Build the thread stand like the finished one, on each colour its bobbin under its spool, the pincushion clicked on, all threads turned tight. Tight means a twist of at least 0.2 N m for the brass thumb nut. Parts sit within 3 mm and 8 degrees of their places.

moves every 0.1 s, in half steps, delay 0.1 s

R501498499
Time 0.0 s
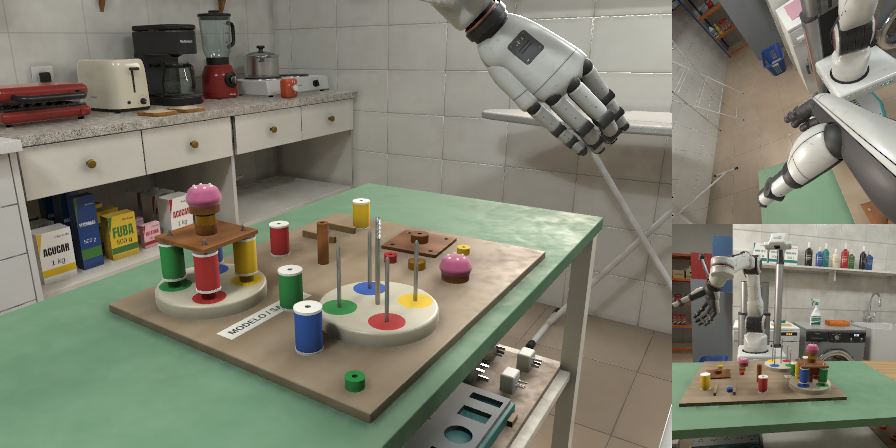C518 R596531480557557560548536420136t521485675i530648677m506649678r482650673l460647646e601468385

Ri499500500m500498500
Ri497500500m500473498r500485502l500497502
Ri494500500m501437479r501441491l502469509
Ri493500499m502425446r502417458l509424494
Rm503448440r503433425l510416454
Rm502480460r502472437l506449436
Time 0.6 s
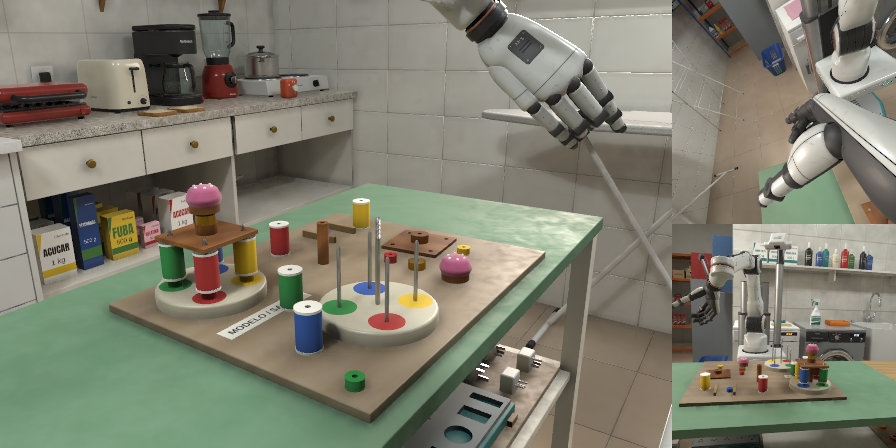C518 R596531480557557560548536420103t521484675i523645677m507571637r484570644l467584648e601468385

R501500499r501496469l501488453
Rm500499491r501500493l500502480
Ri500501500r500500497l501502492
R496506501494492500500t500506501i500496500r500500498
R487516507486478500500t500511501i500490500
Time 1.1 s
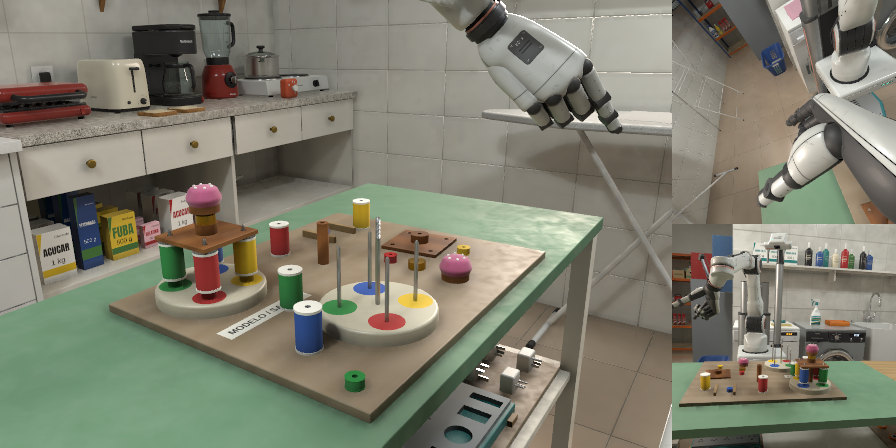C518 R596531480557557560548536420097t521484675i522643678m509562607r486557595l469555586e601468385

R477526511476464498500t500514501i500488500
R470532513470456498500t500513500i500489500
R466536511470450498500t500512500i500488500
R466540508469450497500t500512500i500489500
R465540504469450497500t500512500i500489500
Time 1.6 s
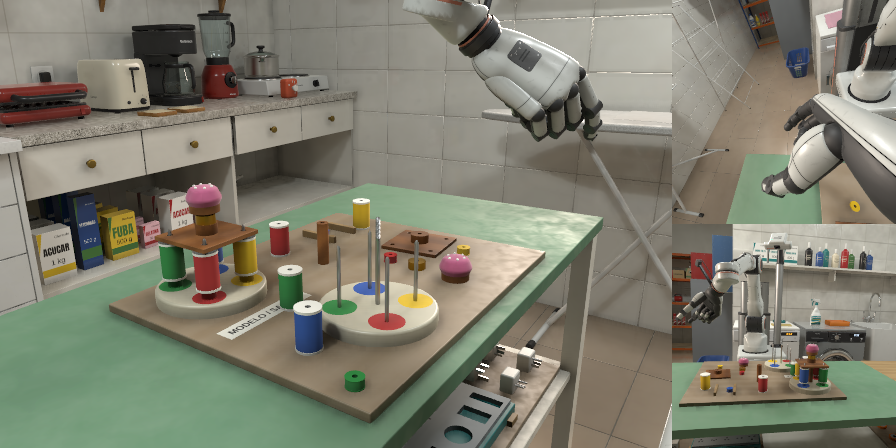C518 R587541483534572561577516438065t522506677i522623678m509562606r486557594l470556585e600467384

R460542503469450497500t500511500i500488494
R459542498469448497500t500509498i500488488
R460542494472448497500t500509492i501489480
R458542488472448497500t500510485i500496490
R458542486470448496500t500506488i501497492
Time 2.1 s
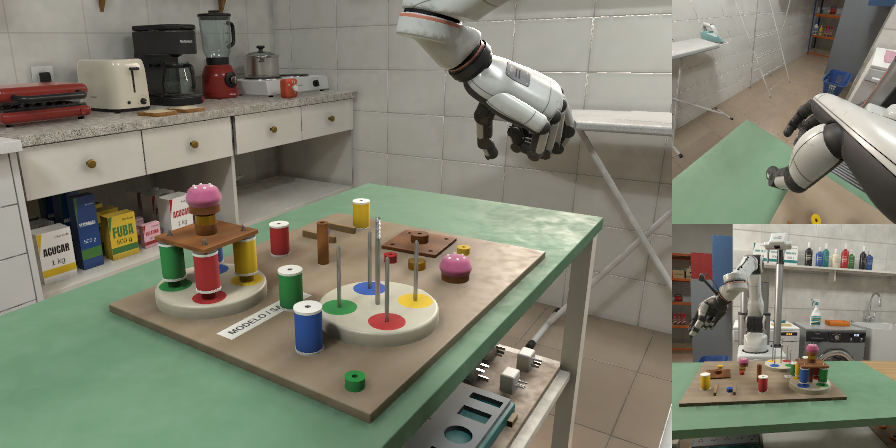C518 R575554482511587548598500478037t522524671i523602661m509562606r486557594l470556585e600467381

R459544484472448494500t501504490
R458544480472450494500t500503495i500499500
R459544476472448494500t501510496i501494500m500500497r500501498l500500498
R461544474475448494500t500501497i500499499m500500499r500501500l500499500
R462542470476448496500t500503500i500497498r500500499l500500499
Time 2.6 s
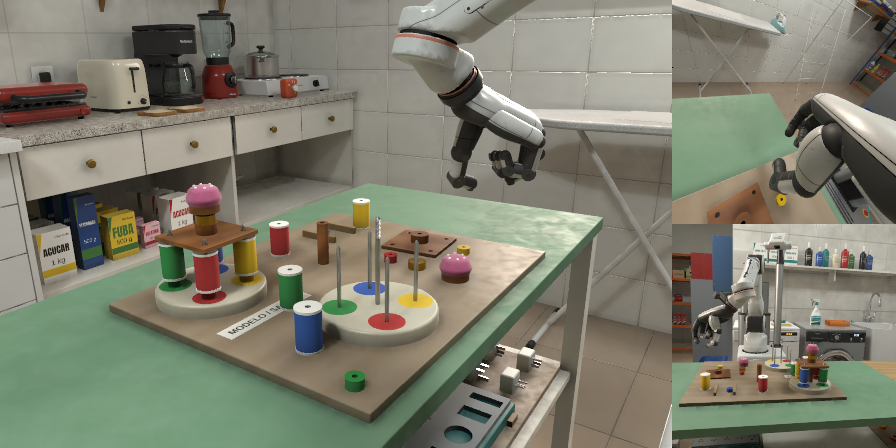C518 R563567476499597524596494528024t523535658i524598658m509562604r486557593l470556584e600466379

R462540467477448494500t501498498i500503499r500500501l500500501
R468536470479452496500m500500501
R473530473482460496500r500500501l501500501
R480522477487470496500
R486514483492478497500
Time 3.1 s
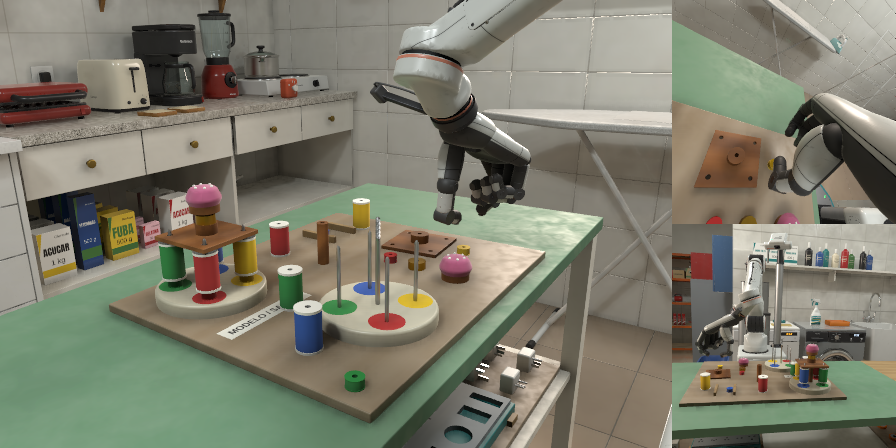C518 R553578467500600503575498566027t524533655i524600656m509562605r486557594l470555585e600466378

R493508490494486500500
hold
hold
hold
hold
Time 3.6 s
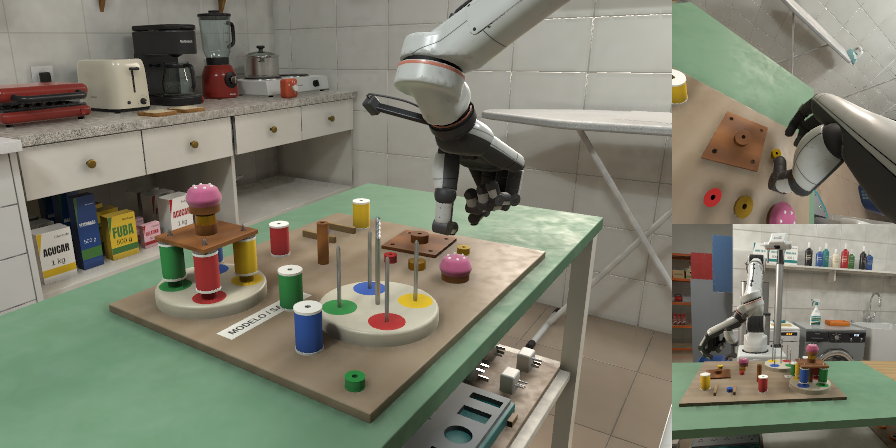C518 R552579465500600500569500573027t524533655i524601656m509562605r486557594l470555585e601466377

hold
R501498499
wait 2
R501502499
R501518499
R503536497500498500500
R503544497
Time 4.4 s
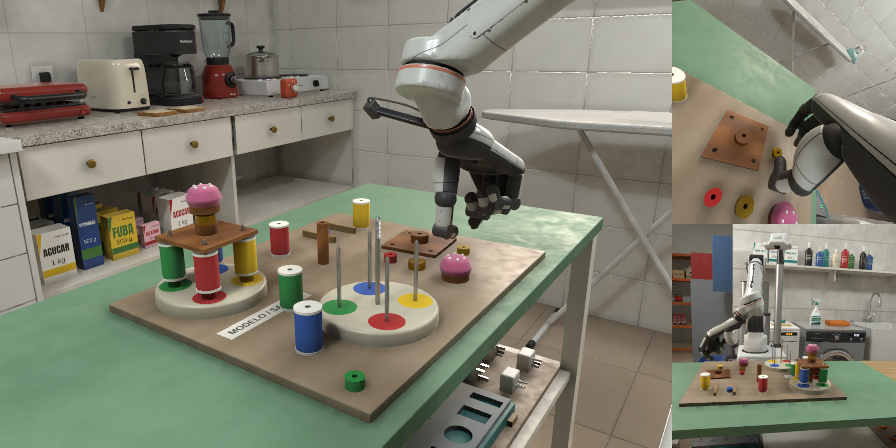C518 R552583465500600500568500573027t524533655i524601656m509562605r486557594l470555585e600466378

R501538499
R500528500
R501520499
R501510499
hold
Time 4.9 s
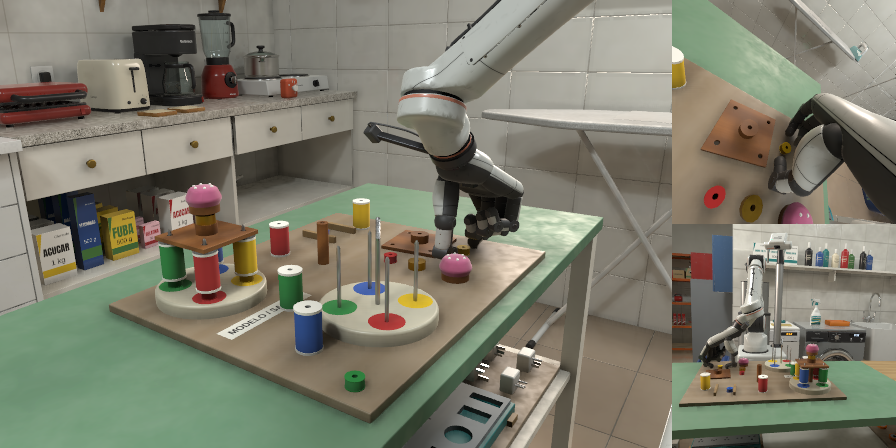C518 R552590465500600501568500573027t524533654i524601655m509562605r486557594l470555585e597467380

hold
R501504499t500507500i500496501
R501502499
R501500499
Ri500496501
Ri500496500
Rt500501500i500495500
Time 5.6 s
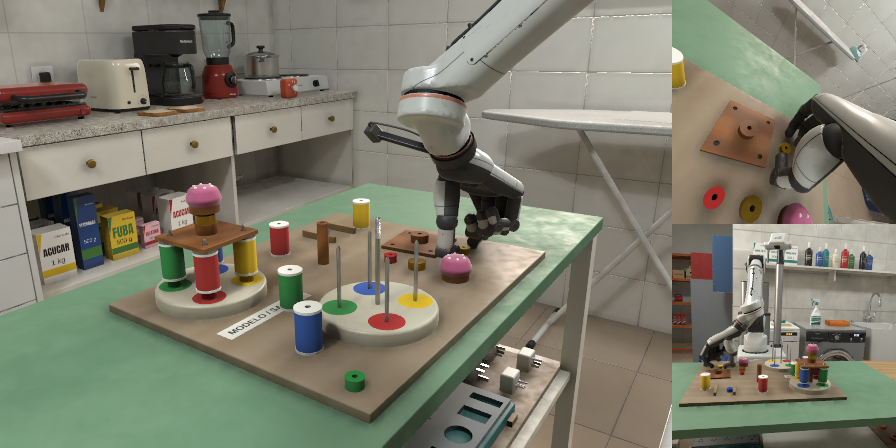C518 R552589465500600500568499573018t524540654i524598656m509562605r486557594l470555585e597467380

Rt501502500i501495500
hold
Rt500502500i500496500
Rt500502500i500496500
Ri500496500
Rt500502500i500496500
Rt500503500i500496500
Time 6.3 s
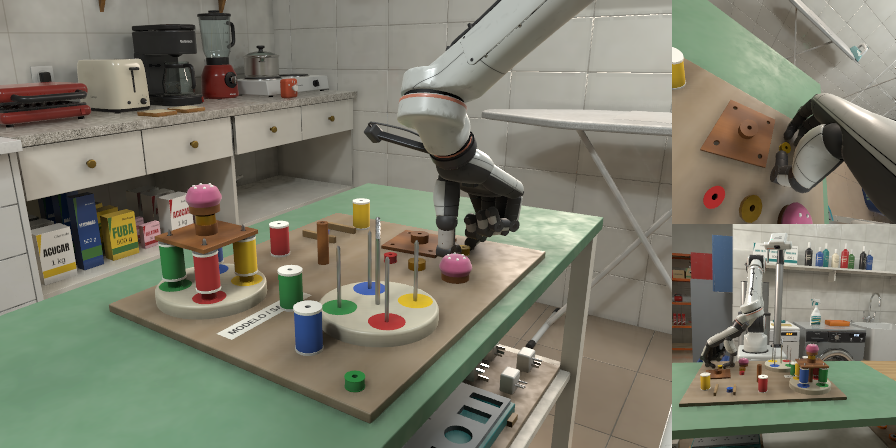C518 R552589465500600500568500573012t524543654i524591656m509561605r486557594l470555585e597467380

Ri500496500
R499494499t500503500i500496500
R499484496i501496500
R493462482500492500500t500502500i501495500
R485444465500484500500t500503500
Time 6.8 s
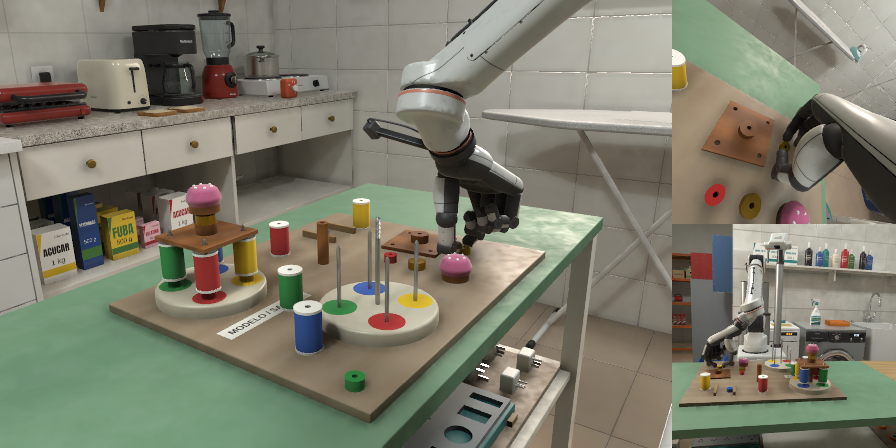C518 R552587464500600500568500574006t524547655i525587656m509561605r486557594l470555585e598467379

R475436443500476500500t500503500i500495500
R465438428499470499500t500503500i500495500
R462442419499466499500t500503500i500495500
R461448418499464501500t500503500i501495500
R460454413499462501500t500504500i501495500
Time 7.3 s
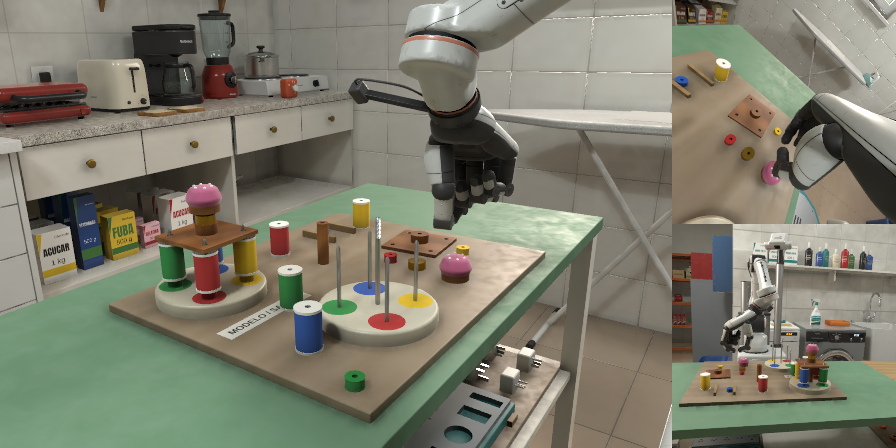C518 R543571447501600501546499589000t524551655i526580657m509561605r486557594l470555585e611463367

R458458412497462500500t500504500i501495500
R457464411497460500500t500504500i500496500
R455468409496460501500t500504500
R461482418496464501500t500504500
R464494426496468501500t500502498i500497498m500500499r500500499l500500499
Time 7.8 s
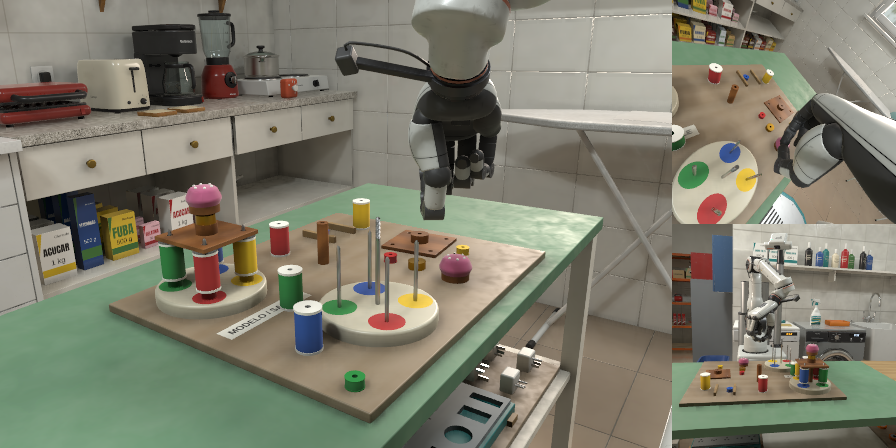C518 R531561423501600502511498599000t524557655i527575657m509561605r486557594l470555585e625464360

R476510450496478501500i500496498m500500496r500500496l500500497
R487520473497488500500m500500495r500500496l501500496
R496516490497494500500t500502499m500500496r500500496l501501496
R499506499m500500496r500501496
Rm500501497l500501498
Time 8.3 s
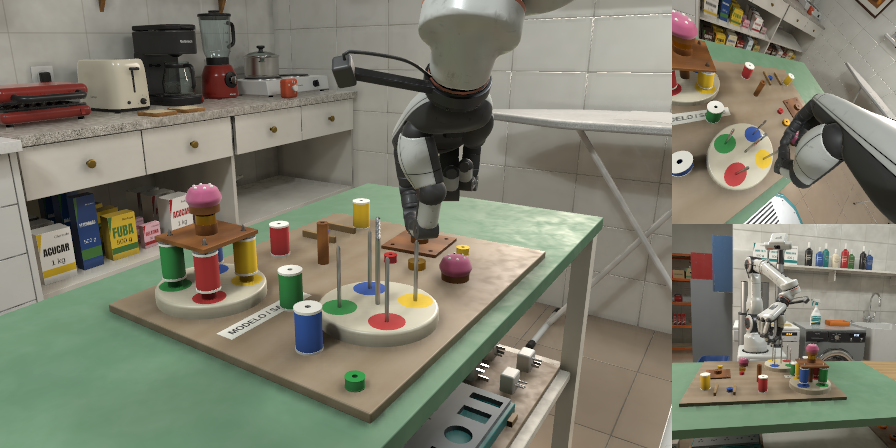C518 R526563413501600501497499600000t524556654i527574657m509561600r486557589l470556580e628464361

Rl500501498
hold
R500496500t500496500i500505500m499500501r500500501l501500501
Rt499486500i498516500m499500503r500500503l501498504
Rt500481501i498522500m499501505r499501505l501498504
R503498500t500484501i498518500m500500503r500500503l500498504
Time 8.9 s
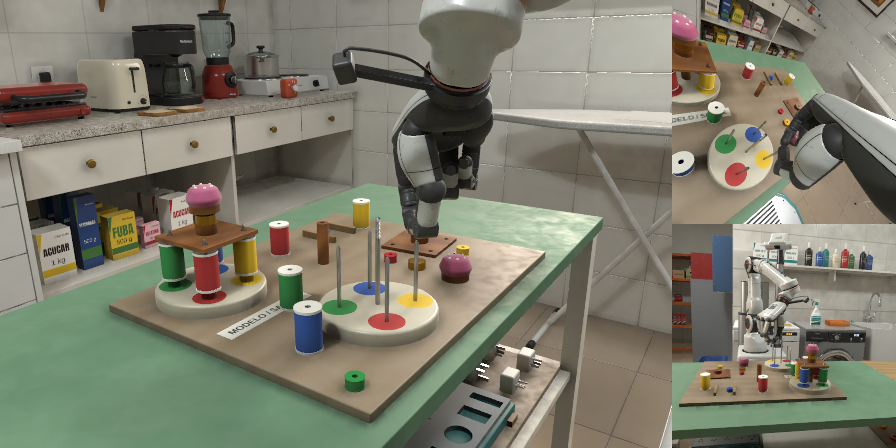C518 R526563413501600500497500600000t524551654i526580656m508562599r486558588l470556580e628464361

Rt500492500m500500503r500500503l500500503
R501500501i499502500m501500503
Rm500499503r500499502
Rm500499502
R503496503t500499500i500501500
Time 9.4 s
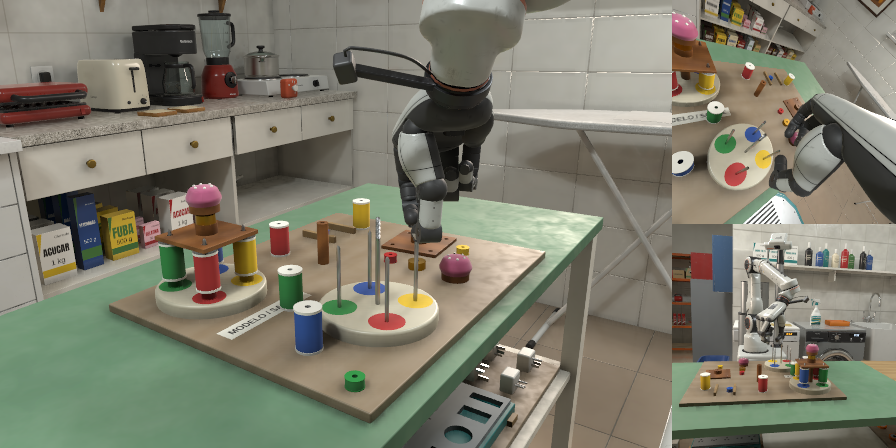C518 R526563413501600500497500600023t524535654i524597657m509562605r486557594l470555585e628464361

R510482518500506500500t500497500i500503500
R521470538500514500500
R534482565500524500500
R543506587501532501500
R547524596500536500500
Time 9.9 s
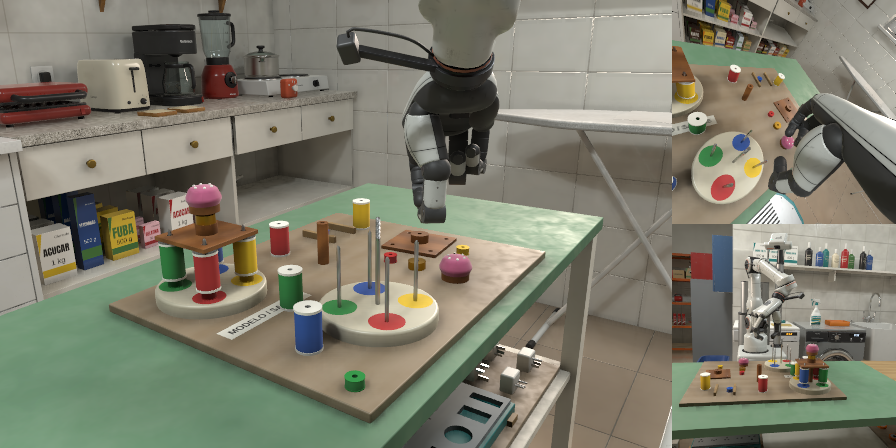C518 R530559421500600500507500600027t523533654i524600657m509562606r486557594l470555585e628464360

R548532594501536499500
R545540591503534500500
R546546589504532499500
R545550588504532499500
R542554585504532499500
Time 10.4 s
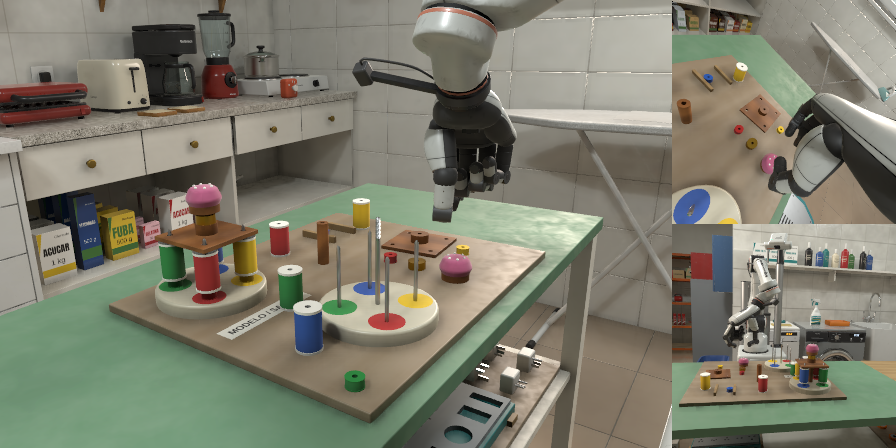C518 R544570448500600499541501591027t523533654i524600657m509562606r486557594l470555585e613463366

R536558574504528499500
R531558557503520500500
R520548537503514500500
R510536518
R503520506503502497500
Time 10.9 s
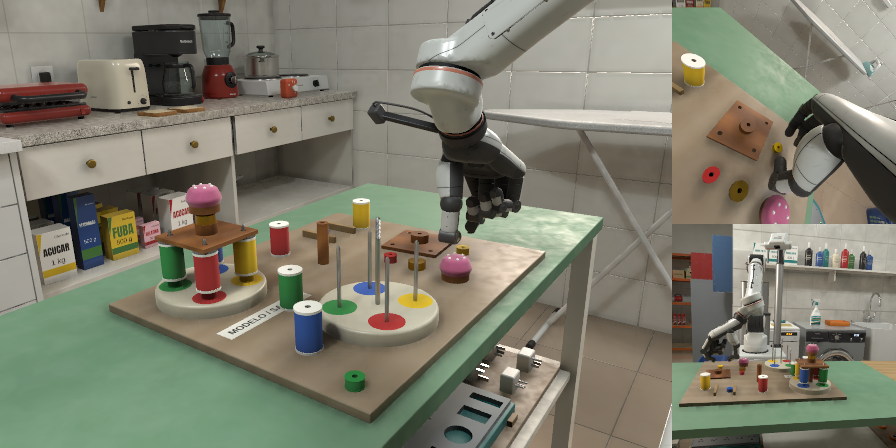C518 R552583463500600499558501582027t523533654i524600657m509562606r486557594l470555585e604465375

hold
hold
R501498499501500501500
hold
hold
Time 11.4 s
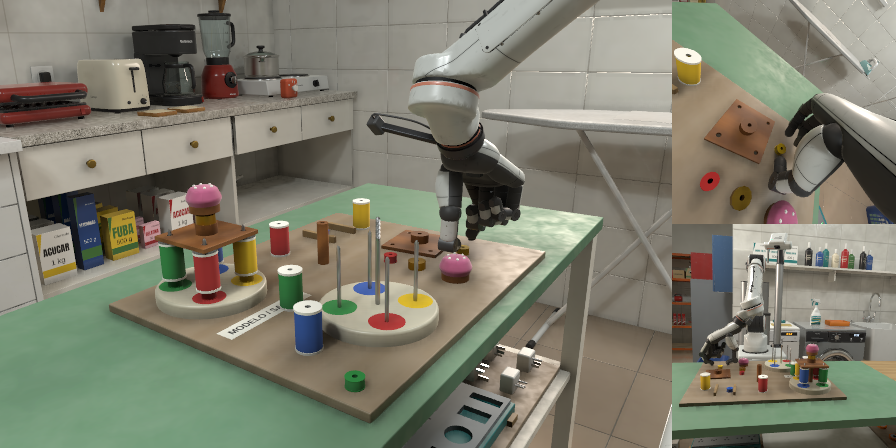C518 R552586464500600500558500581027t523533654i524600657m509562606r486557594l470555585e602465376

R501508501t501506500i500497500
R501518501t501508500i500495500
R501520499499500499500i500495500
R501514499i501495500
R500506500i501495500
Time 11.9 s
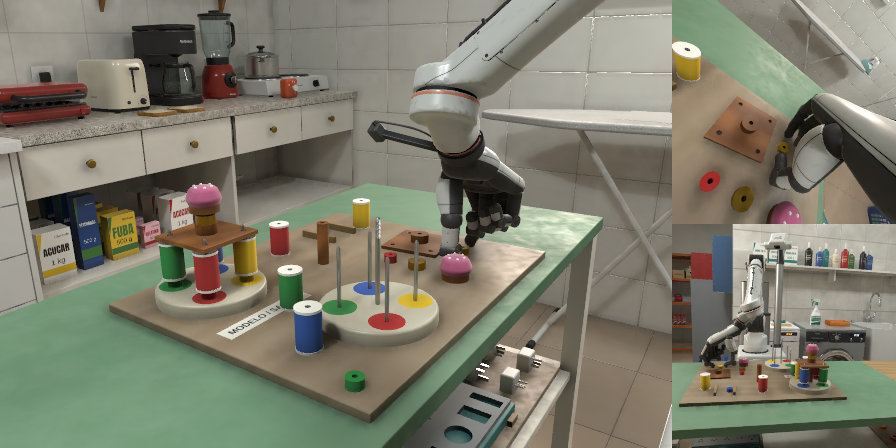C518 R552589464501600500558500581018t524540654i524596657m509562605r486557594l470555585e601466378

Ri501495500
Rt500502500i500495500
Rt500503500i500495500
Rt500503500i500495500
Rt500503500i501495500
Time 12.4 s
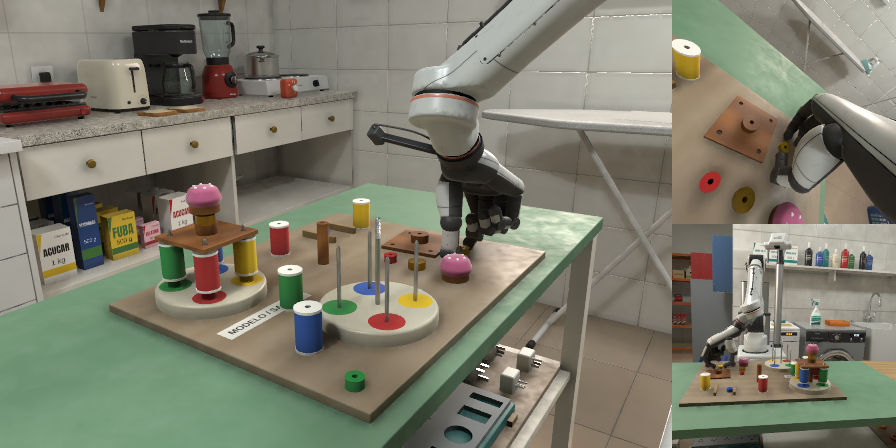C518 R552589465501600500559500581012t524543655i525590656m509561605r486557594l470555585e600466378

Rt500503500i501495500
Rt500503500i501495500
Rt500503500i500495500
Rt500503500i500495500
R500496497t500500499i500499499
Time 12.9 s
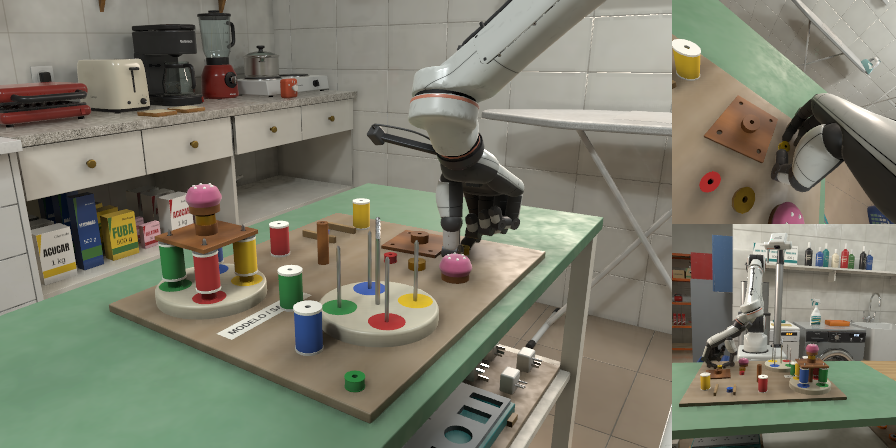C518 R552589465501600500559500581006t525546655i526586657m509561605r486557594l470555585e600466378

R500486494t500502498i500497498m500500497r500501497l500500498
R493464482500494500500t500503498m500500495r500500496l501501496
R483444463500486500500r500500496
R472434443500480500500t501504499i501496499m500500495r500500496l501501496
R466438429500474500500m500500496r500500496l501501497
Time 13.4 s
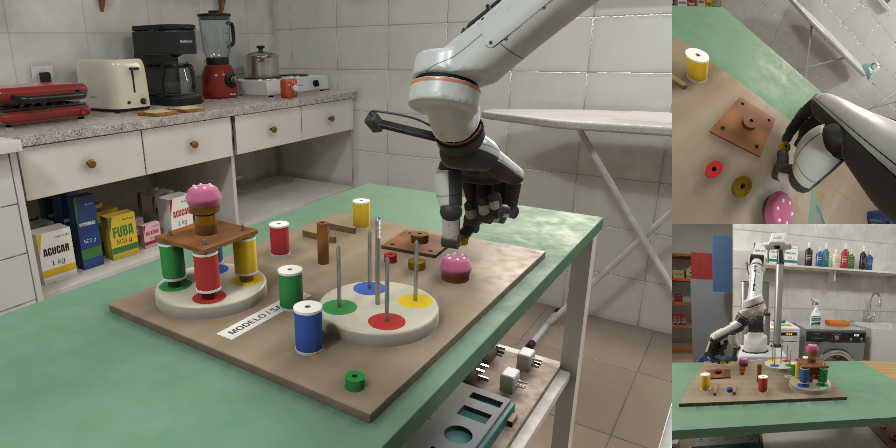C518 R550582460501600500554499584004t524547654i525584656m509561601r486557590l470556581e605465373

R462442419499470501500m500500496r500501496l501501497
R461448415497470500500i500496499m500500496r500501496l500501497
R458452412497468500500m500500496r499501496l500501497
R457458411497468500500m500500496r499501496l500501497
R457462408497468500500m500501496r499501497l500501497
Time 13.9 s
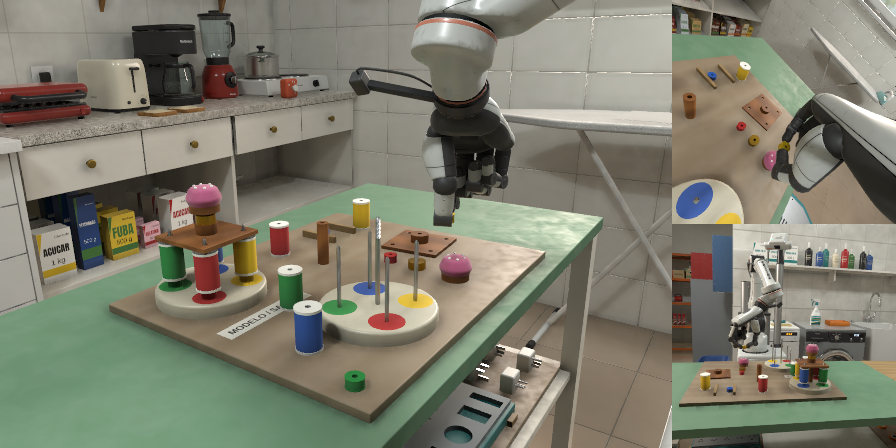C518 R538566437501600501527498596004t525547654i525584657m509562593r486558583l470558575e622463361

R457470408497466500500
R461482415496468501500m500502498r500502498l500501498
R464496426496472501500
R475510452496482501500
R486520472496490501500
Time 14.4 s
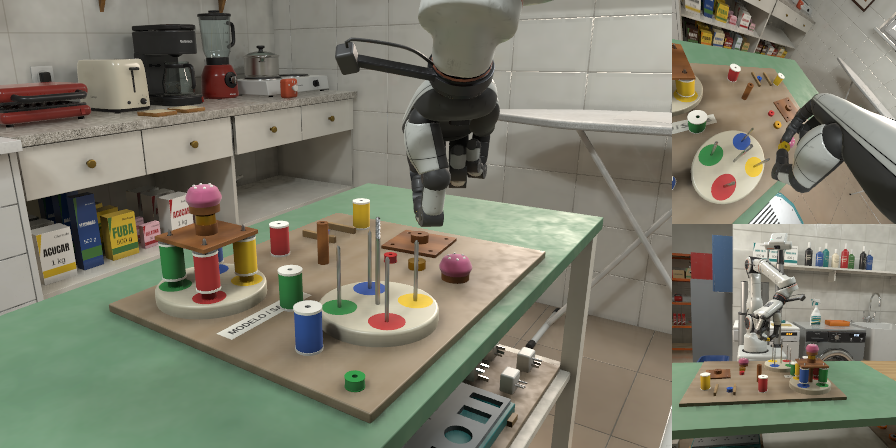C518 R527561415501600502500498600005t525547654i525584657m509564589r486560580l469560572e628464361

R496516490
R500506497
hold
hold
R500500500504498499500
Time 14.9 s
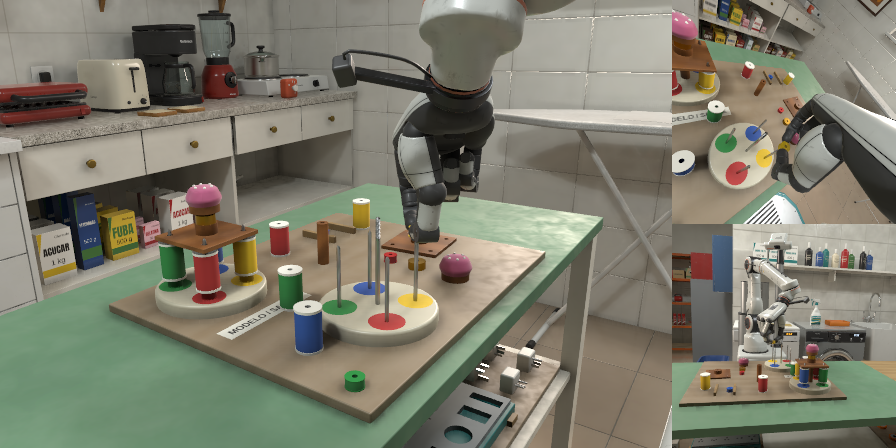C518 R526563412500600500498500600005t525547654i525584657m509564589r486560580l469560572e628464361

R499502499507498499500
R500506497506500500500
R503506500t500504499i501495498r499501499
R501506501
R501508501
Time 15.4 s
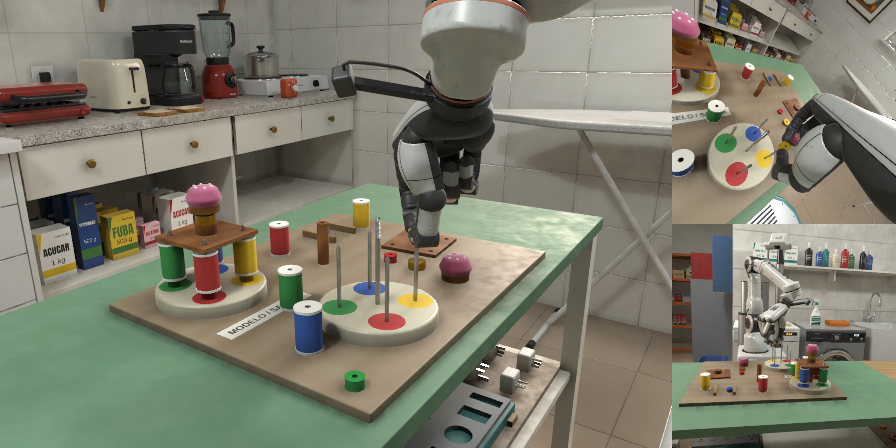C518 R526564412501600504497496600005t525547654i525584657m509564589r486561579l469560572e627464361

R500510500
R500508500
R503506500
R503502500
hold
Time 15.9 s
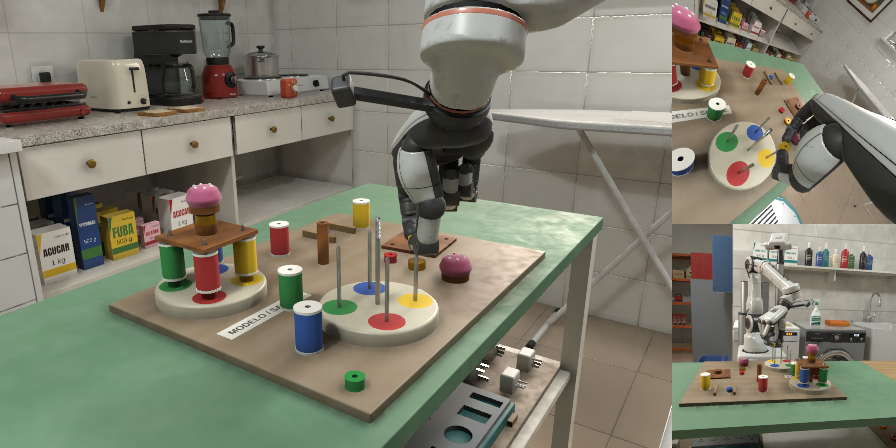C518 R526567412501600504497496600005t524547655i526583657m509564589r485561579l469560572e626464362

hold
R500524500499500499500
R499550501
R500566503500498497500
R501566501
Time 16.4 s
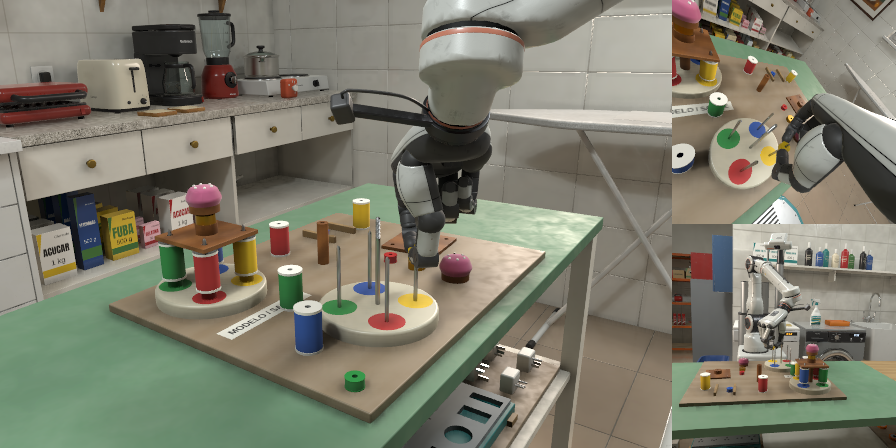C518 R526572412502600503497497600005t524547655i526583657m509564589r485561579l469560572e623463362

R503554500
R501536499
R500518500
hold
hold
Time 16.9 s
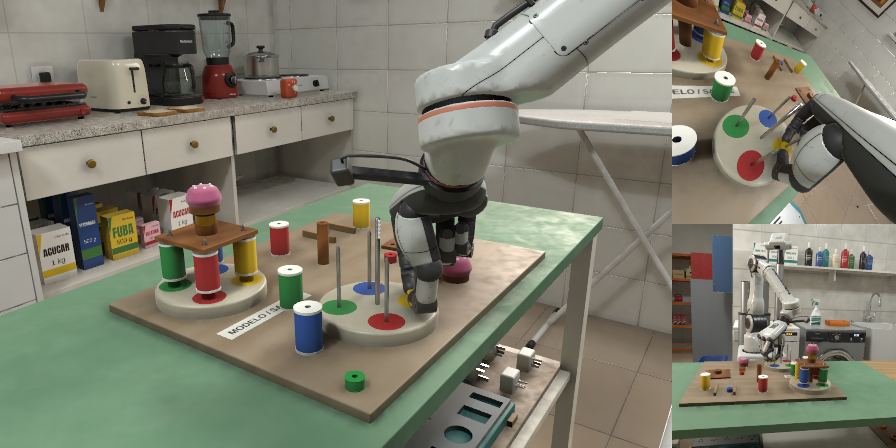C518 R526585412503600504496496600005t524547655i526583656m509564589r485561579l469560572e615463363

Rt501503499i501497498
R503498500t500501500i500499500
Rt500499500i500501500
R501494501t500499500
R500476500t500498500i500502500
R500454500t500497500i500502500
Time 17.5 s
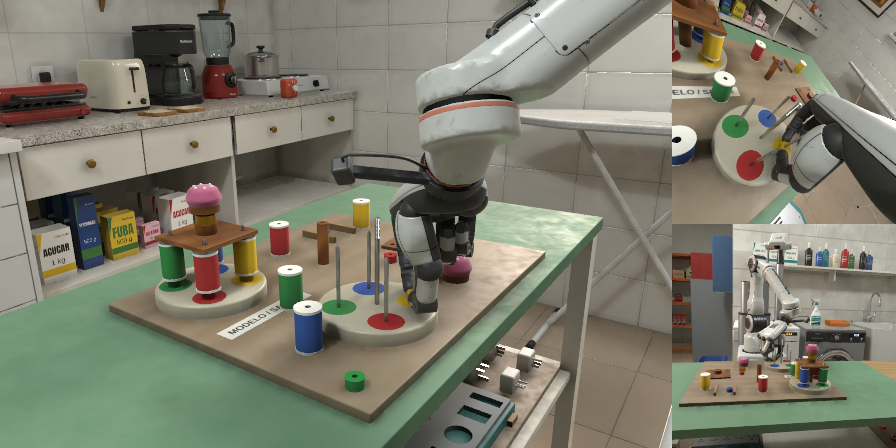C518 R526584412503600504496497600007t524545655i526585657m509564589r485561579l469560572e617463363

R501440501500498500500t500494500i499507500m500499502r500499502l500499502
R500436506t499490501i498511500m500499508l501496504
R493430521500494500500t499489502i498512500m500497510r500497508l500498506
R483426542500486500500t500493500m500499510r500498506l501498508
R474440568499478499500t500498499m500500507
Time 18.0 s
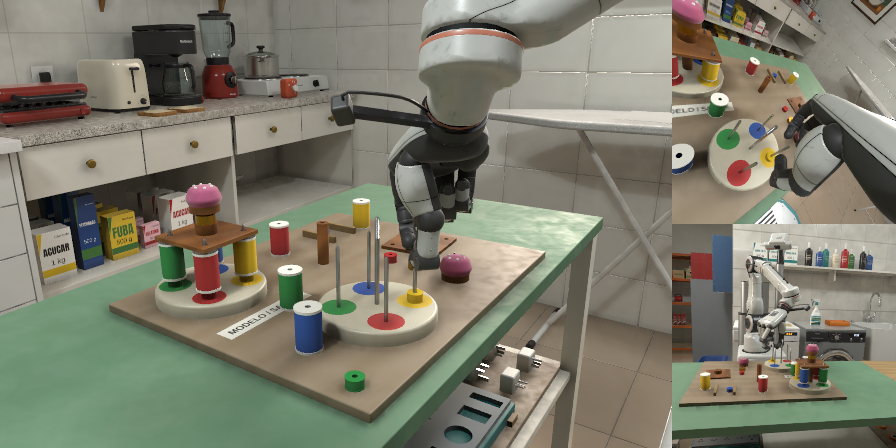C518 R525569414502600504493496600023t523535656i524597657m509562597r485559583l469557576e624463362

R467462586497472500500m500501505r500500503l502499505
R463482599499468501500r500500503l501500502
R461496603500466503500r500500503l501500502
R461508600503466503500m500500501r500500503
R463516596503468503500r500500503l501500501
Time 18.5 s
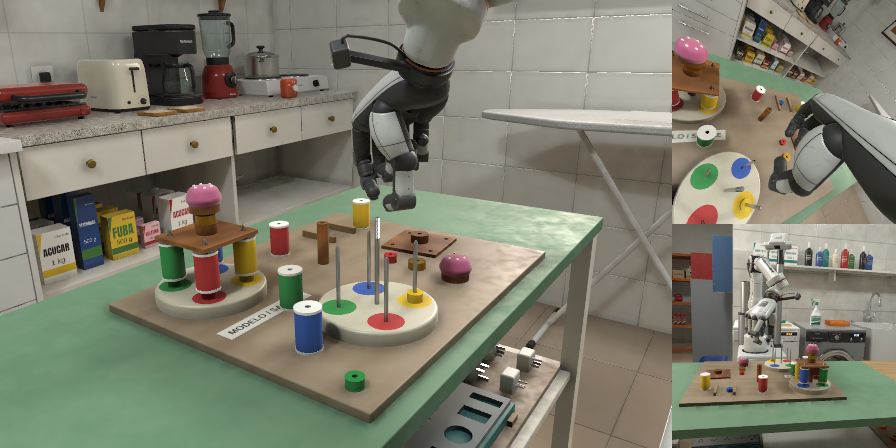C518 R516560437503600501467500594027t523533655i523600657m509562605r486558590l469556583e618463362

R464522589501472504500
R468524582501474504500r500499502
R473524572501478504500
R476524566501480504500r500500501
R478526561503480503500
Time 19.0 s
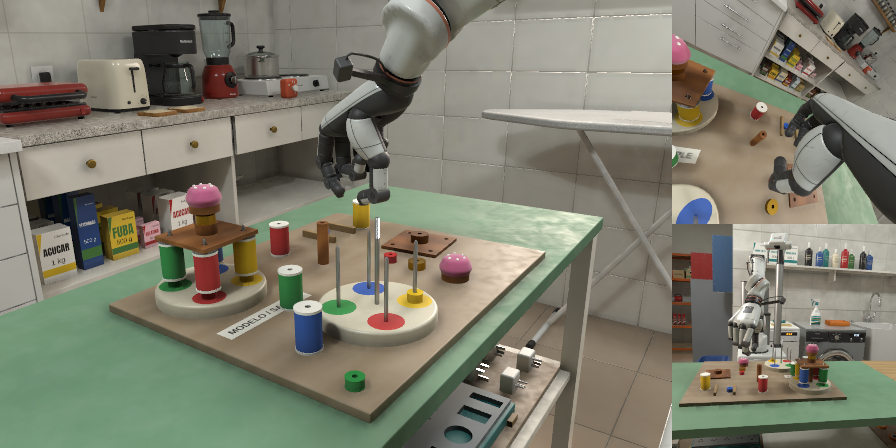C518 R506566462502600500441501581027t523533655i523600657m509562605r486557594l470556584e601466376

R478528558503482503500
R478528555500482503500
R478530552500482503500
R480532554500482503500
R480536551500484503500
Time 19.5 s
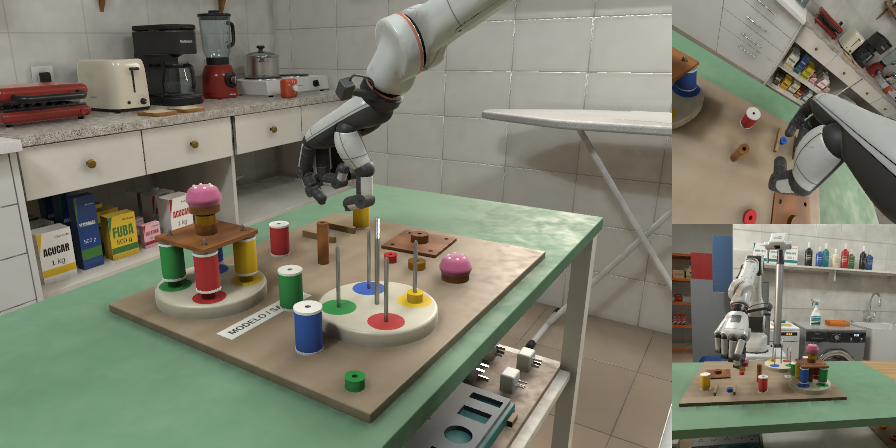C518 R500573476501600500428501570027t523533655i523600657m509562605r486557594l470556584e594470387

R481540549500484503500
R483542542501486501500
R487540530501490501500
R491534517500494503500
R497520506
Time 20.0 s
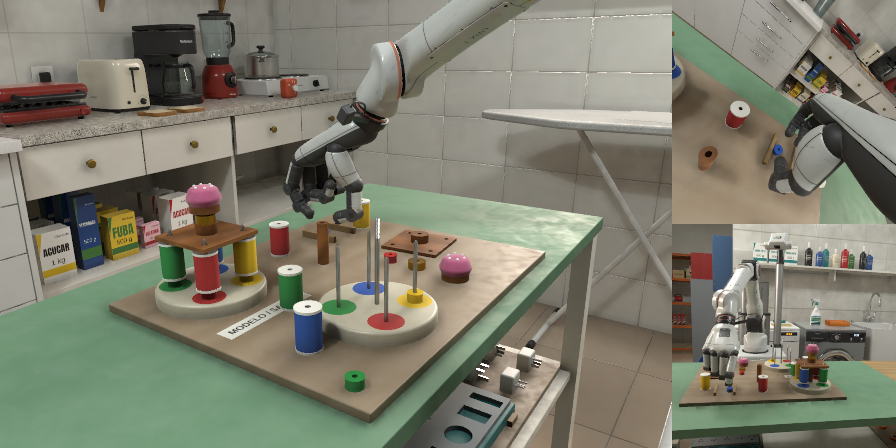C518 R495583489501600500419501559027t523533655i523600657m509562605r486557594l470556584e586478400

R500506500
hold
hold
hold
hold
R503508497t501507500i501494500
